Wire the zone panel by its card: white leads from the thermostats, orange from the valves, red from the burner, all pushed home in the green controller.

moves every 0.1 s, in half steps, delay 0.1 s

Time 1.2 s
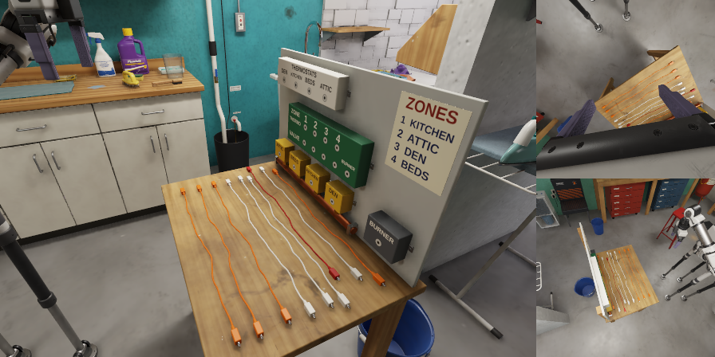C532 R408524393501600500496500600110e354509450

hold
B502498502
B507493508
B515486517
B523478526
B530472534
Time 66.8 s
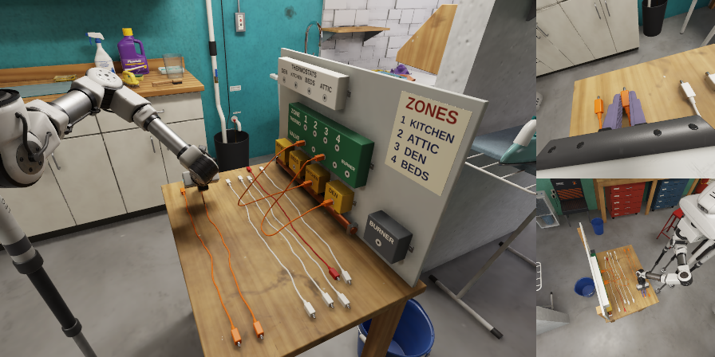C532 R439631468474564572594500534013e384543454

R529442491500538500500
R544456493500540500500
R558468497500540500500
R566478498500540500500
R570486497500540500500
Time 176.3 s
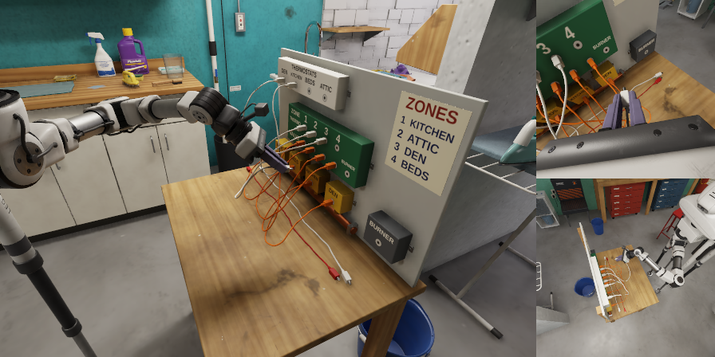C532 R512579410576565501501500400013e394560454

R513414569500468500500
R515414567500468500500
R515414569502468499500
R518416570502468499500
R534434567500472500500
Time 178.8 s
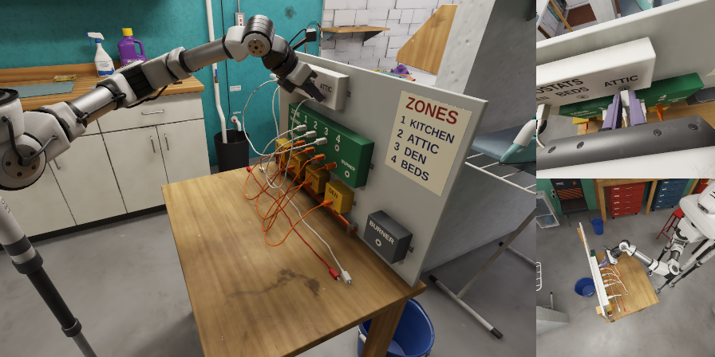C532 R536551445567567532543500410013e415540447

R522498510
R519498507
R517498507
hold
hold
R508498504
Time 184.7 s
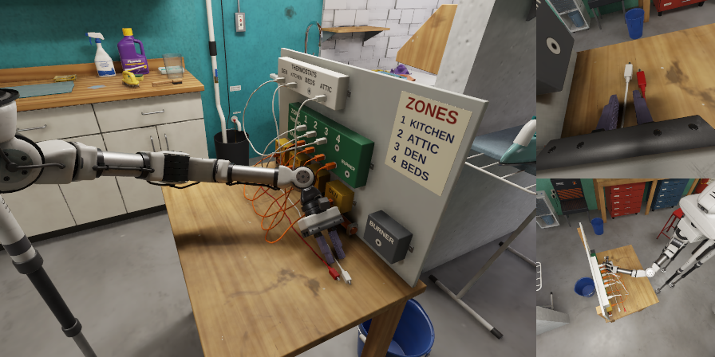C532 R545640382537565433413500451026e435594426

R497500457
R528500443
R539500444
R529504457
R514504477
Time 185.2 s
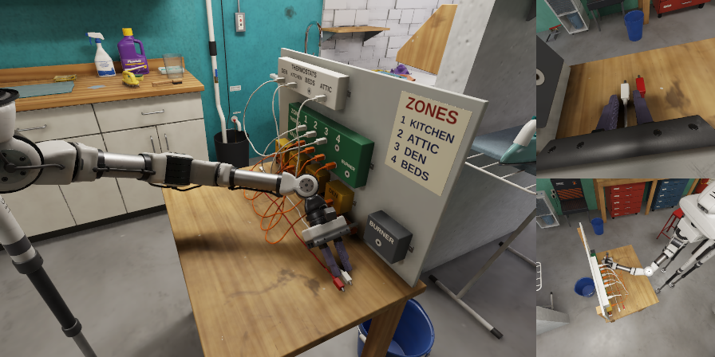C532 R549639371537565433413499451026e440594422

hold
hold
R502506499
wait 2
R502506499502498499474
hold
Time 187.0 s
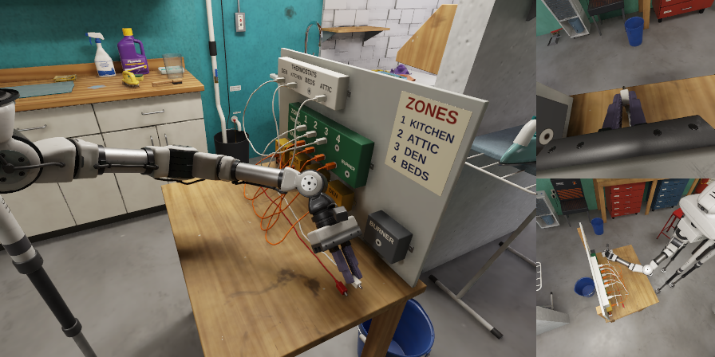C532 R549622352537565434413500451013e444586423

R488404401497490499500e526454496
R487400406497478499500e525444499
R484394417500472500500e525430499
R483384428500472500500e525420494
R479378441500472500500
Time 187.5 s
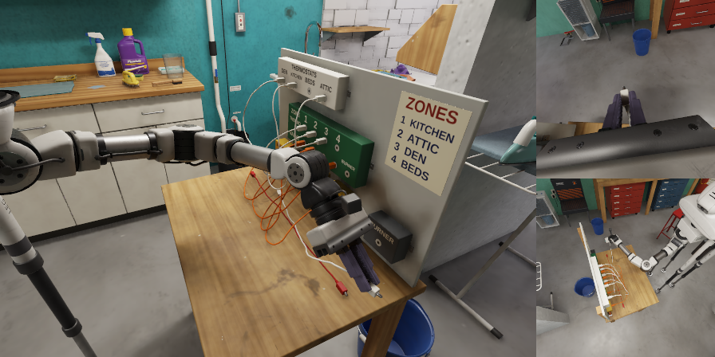C532 R545595329548565441423500437013e450569421

R475372453498470501500
R473368467498470501500
R472366477500470500500
R470366484500470500500
R469364487498472501500
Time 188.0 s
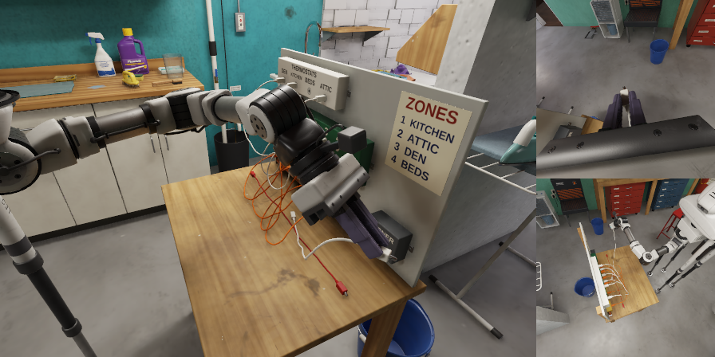C532 R538561321562565456442500419013e454545418

R467364487500472500500
R466366492500470500500
R458370505500470500500
R449384524500472500500e484438484
R443430564501472502500e477482520
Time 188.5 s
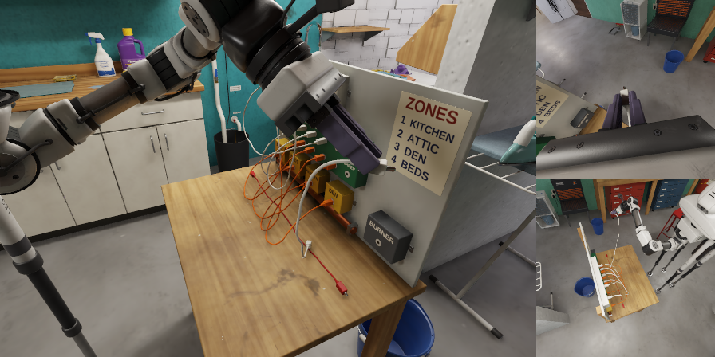C532 R528527321571565473465500406013e451522412

R441484598501470502500e459506557
R447534617500470500500
R451564618500472500500
R458580618501472502500
R459584618501470504500
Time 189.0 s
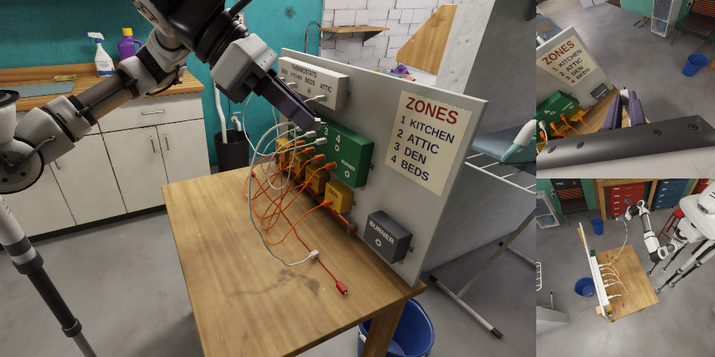C532 R514534349576565492490500401013e437527430

R459582618501470502500
R459580616501470502500e417532562
R459580616501470502500e413532557
R461580615501470502500
R470580617501472502500
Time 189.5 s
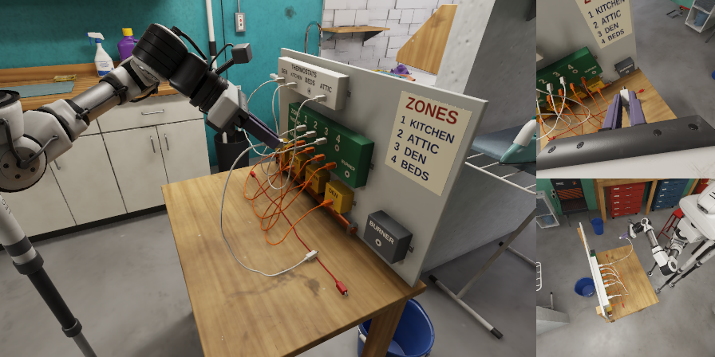C532 R503555378575565512516499401013e415537446

R485580618501472502500
R512576618501470502500
R541568611502470499500
R576552594502478499500
R602538579500484500500
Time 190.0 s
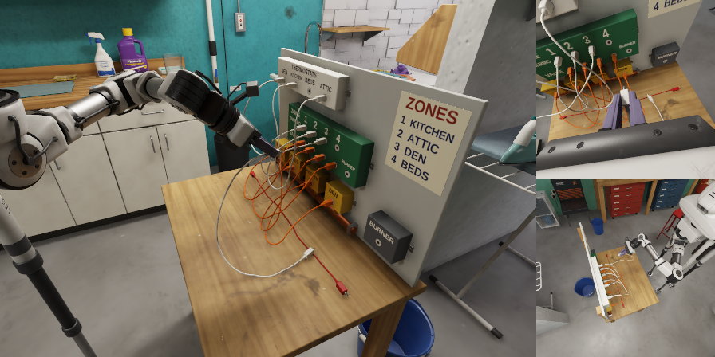C532 R509573407569566530540500408013e405548451

R619526565500492500500
R622520556
R604510543
R577504530
R541500516
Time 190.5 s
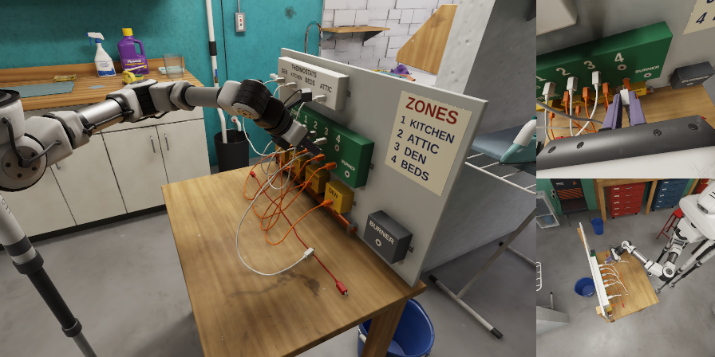C532 R535578421568566532543500410013e419551446

R516498503
hold
hold
hold
hold
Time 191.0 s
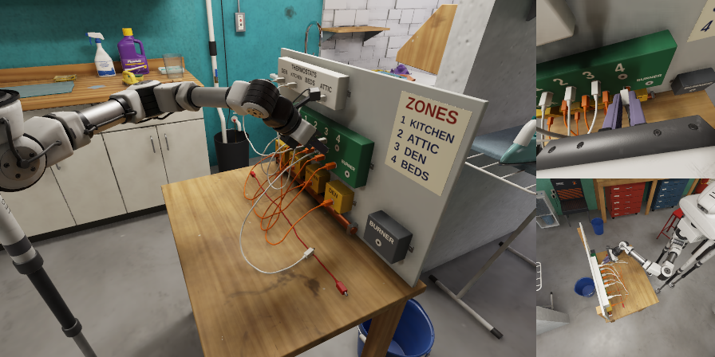C532 R537578421568566532543500410013e420552446

hold
R508500504
R517500507
R521502508
R519502509
R517500507
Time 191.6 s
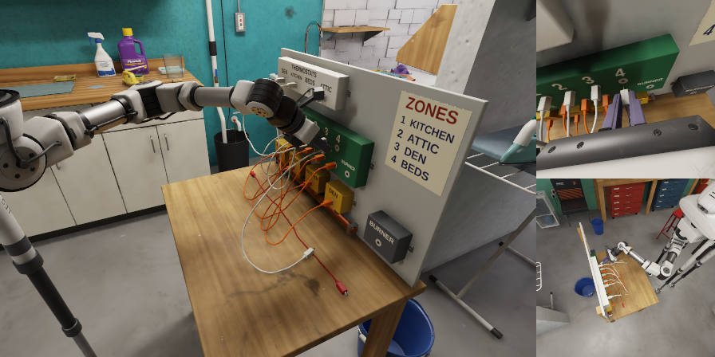C532 R540578423568566532543500410013e423552445

R514498506
R514498504
R514500506
R519498509
R522498510
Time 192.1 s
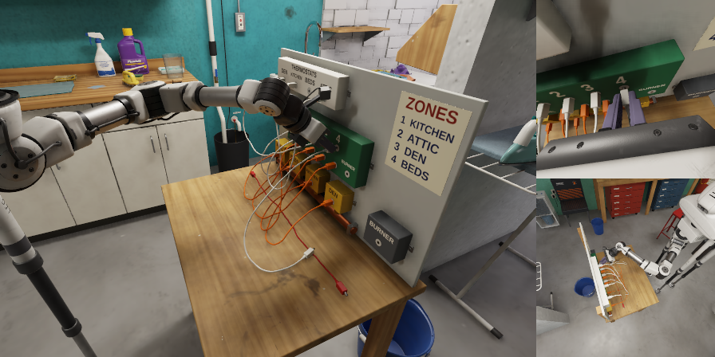C532 R543578424567567532543500410013e425551444

R519498509
R517498507
hold
hold
R509498503
R500498500
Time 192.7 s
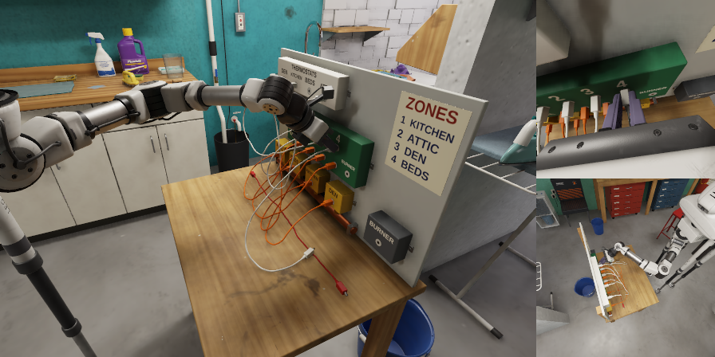C532 R544578425566568532543500410013e425551443

hold
R500498500
hold
hold
R500498500501500497510
R500498500501500497509
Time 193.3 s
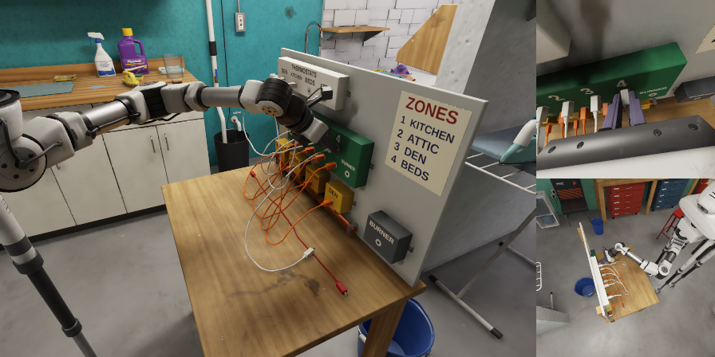C532 R544578425568566532543500410013e425552444

R500498500500500500500
hold
hold
hold
R490498495
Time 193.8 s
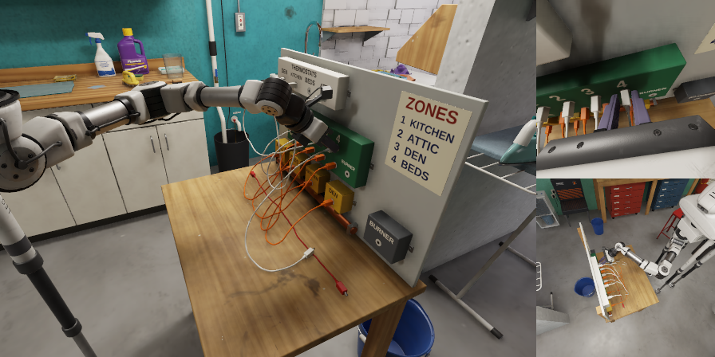C532 R544578425568566532543500410022e425552444

R471494488
R446490475e466490517
R420492460500498500500e456486520
R418512446500496500500
R437544434500494500500
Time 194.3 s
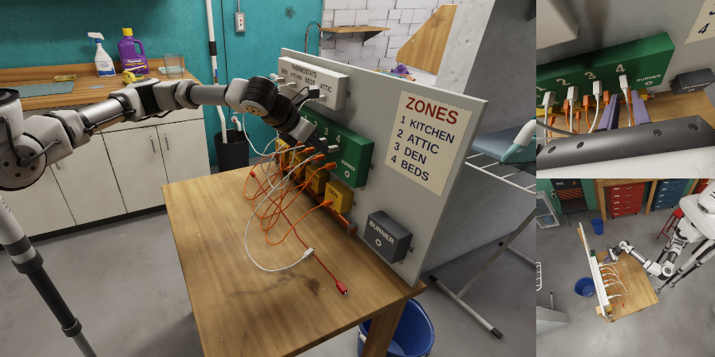C532 R531577418568566533544500410022e417550447

R460570427502492499500
R476584424502494499500
R485588425500494500500
R490590428500494500500
R494592433502494499500
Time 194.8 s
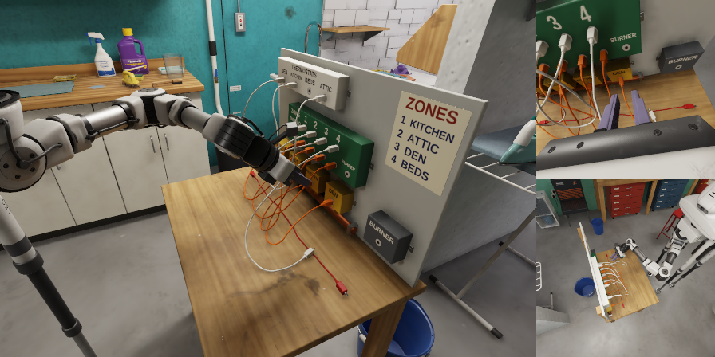C532 R523595399566565537549500413022e426560443

R496596440502494499500
R501602449500492500500
R504608461500494500500
R507598477500496500500e525546471
R508574491e515522483
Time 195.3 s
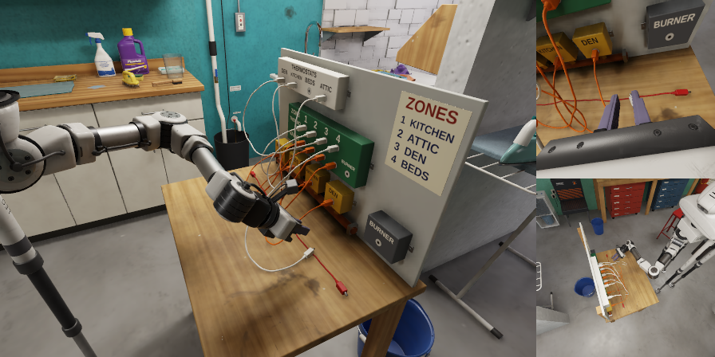C532 R523622386564565541554500416022e435574434

R508544500e512500490
R503520501500500500500
R500504500
hold
hold
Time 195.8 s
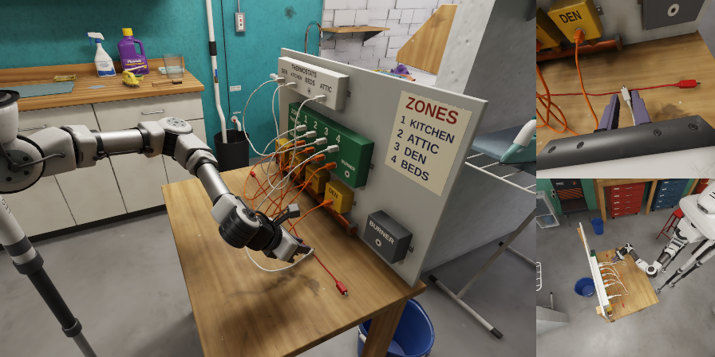C532 R525630385564564541554500416022e437574433

hold
R508508506501494497500e514488491
R517518514505486494500e528478483
R523530520506480492500e544474467
R524538522505476490500e547476462
R518538517504482492500e538482467
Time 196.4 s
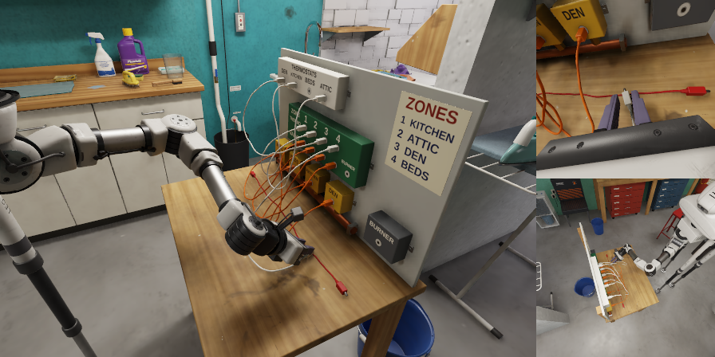C532 R528635388562561550563500422022e445570428

R511532509e521490481
R503518503
hold
hold
R500500500
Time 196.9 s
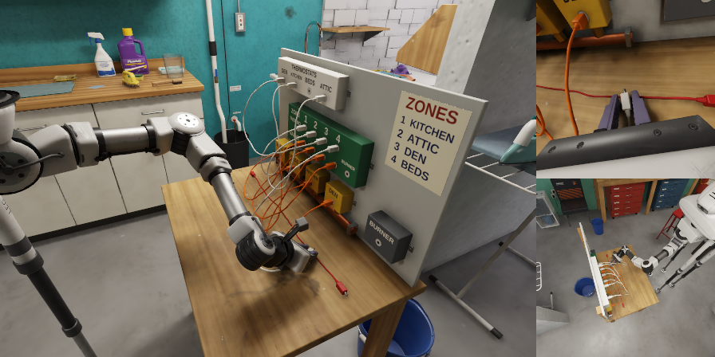C532 R530640390560559554567500426022e447569425

hold
hold
R500500500500500500478
hold
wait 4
R497488499
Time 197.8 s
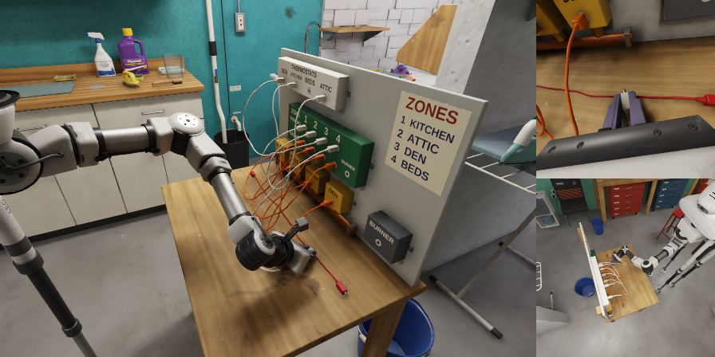C532 R530640390560559554567500426013e447569425

R492466496
R478442490500502500500
R457424484499504503500
R443412493499506503500
R441408512499506503500
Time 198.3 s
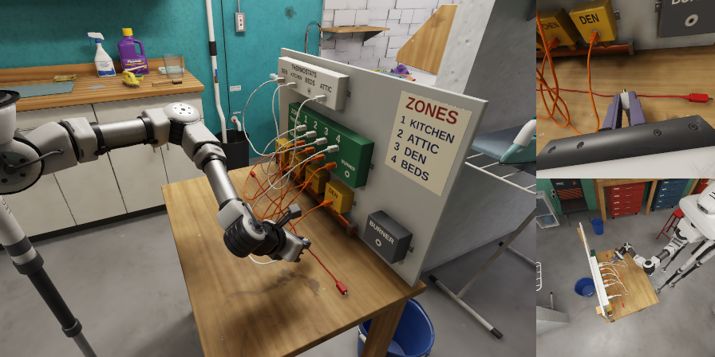C532 R522625388561560552565500424013e443560430

R446410534499506503500
R450412549497506505500e423428556
R455412556497508505500e415426550
R457412562497508505500
R460414565499506503500
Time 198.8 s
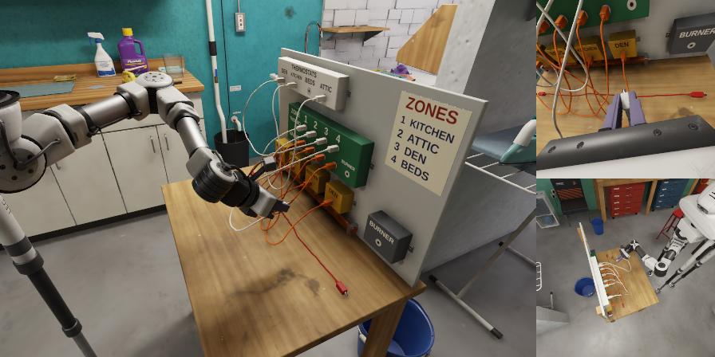C532 R509601400563562546559500420013e423543444

R460416567499506503500
R464416566497508503500
R467416567497508503500
R472416570497508503500e394456508
R479416574499506503500
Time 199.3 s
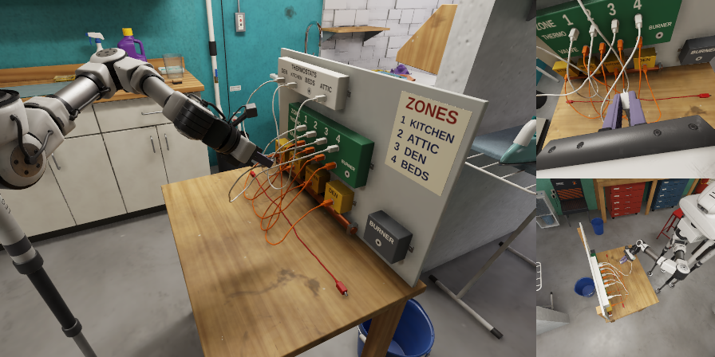C532 R500580417564565541554500416013e394531450

R491416576499506503500
R500420580497508503500
R513424582497508503500
R526428582499508503500
R538434580499508503500
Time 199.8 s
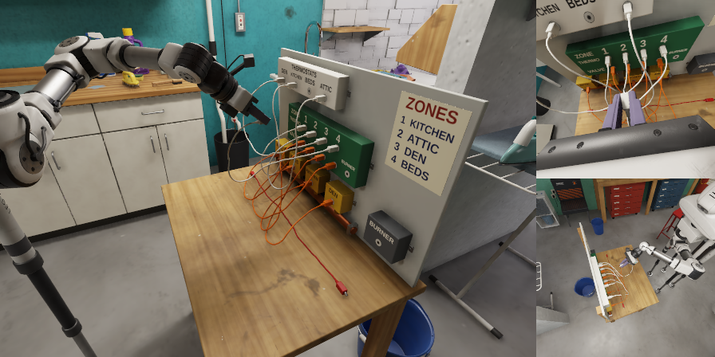C532 R501559438565567536548500412013e380526450

R547438582499508503500
R558452578499506503500
R573472571499506503500
R574492556
R565504540
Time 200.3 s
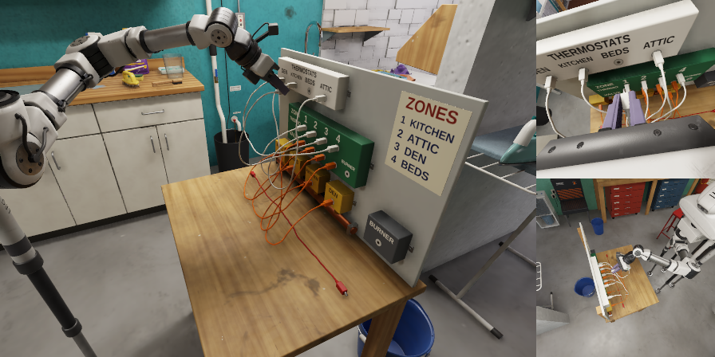C532 R517549457565570530543499410013e392526449

R545506522
R521502508
hold
hold
hold
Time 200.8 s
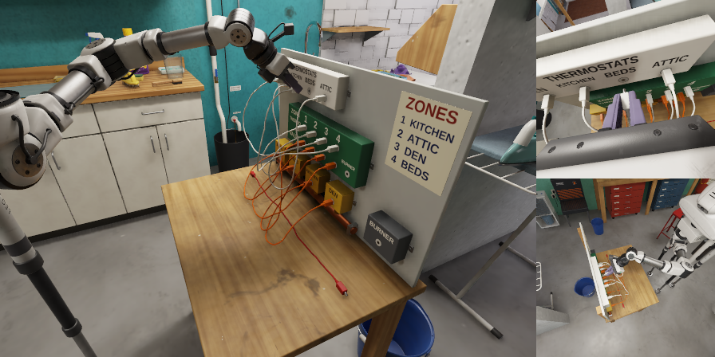C532 R522550460565569531543500410013e397527449

hold
hold
hold
hold
hold
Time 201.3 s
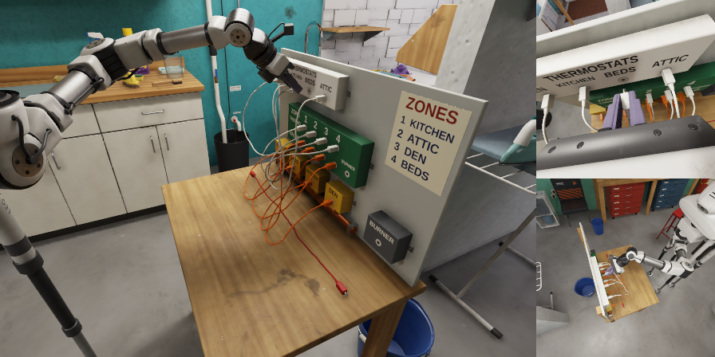C532 R522550460565569531543500410013e397527449

R507502502
R514504504
R518504505
R519502507
R517500507
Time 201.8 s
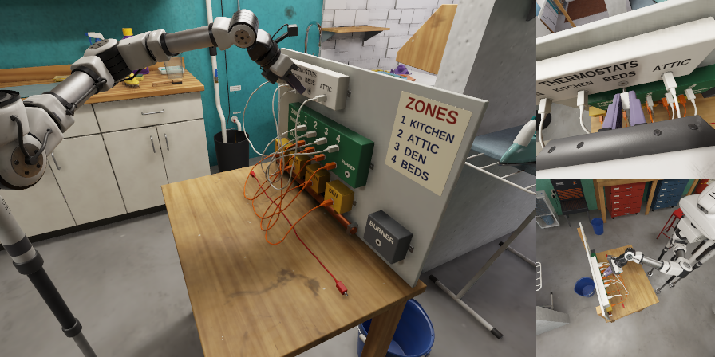C532 R526550461565570531543500410013e400528448

R515500508
R513500507
R513500507
R517498507
R522500510
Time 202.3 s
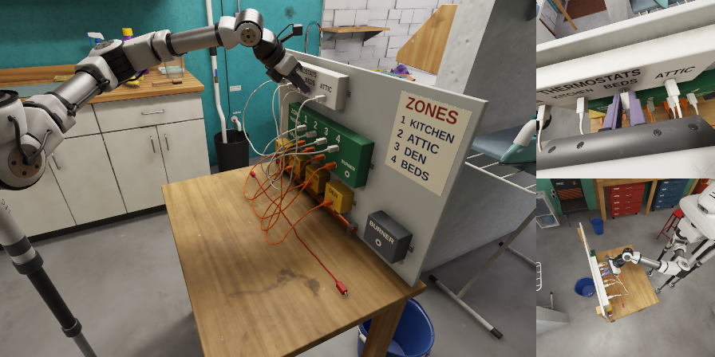C532 R528550462564571531543500410013e404528448

R527500512503500495500
R527500512
hold
R521504508
hold
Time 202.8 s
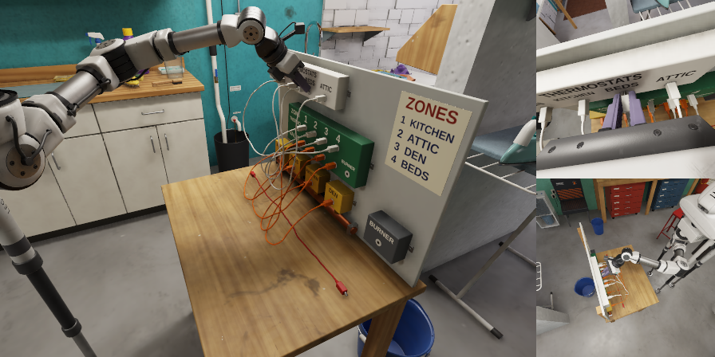C532 R529550463563571531544500410013e405528447

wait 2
R489500493
R455496478
R418496461499502498500
R402490449
R412512433500504500500
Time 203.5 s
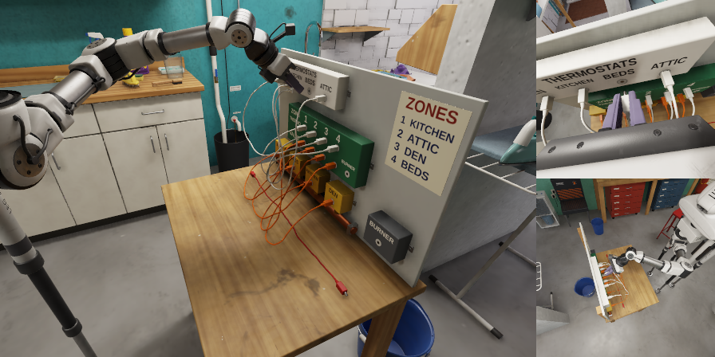C532 R518549457566569531543500410013e390526449

R429536422501504502500
R443552413499504503500
R453558410499504503500
R465564408499504503500
R476568409499504503500
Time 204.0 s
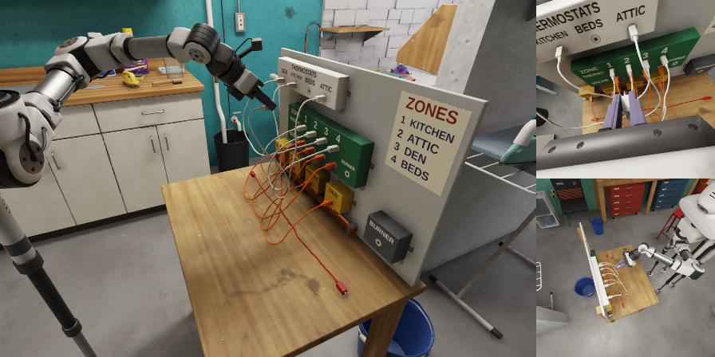C532 R502559436567569529540500408013e380527450

R488572409
R499576410500504500500
R508578413500504500500
R516578417500504500500e573518498
R525578419501504502500
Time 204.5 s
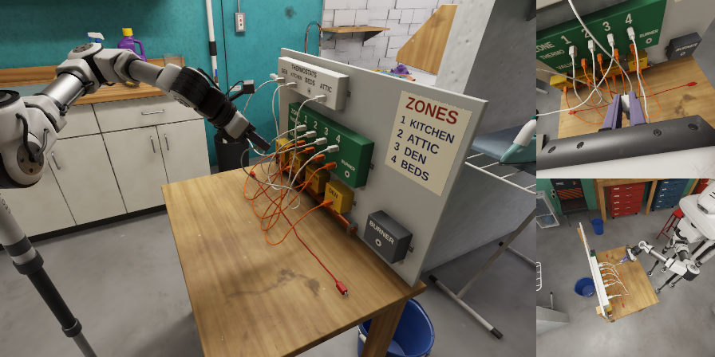C532 R501578413567569526537500407013e392532451

R530578421501504502500
R534578420500504500500
R535578424500504500500
R535580424500504500500
R536582428500504500500
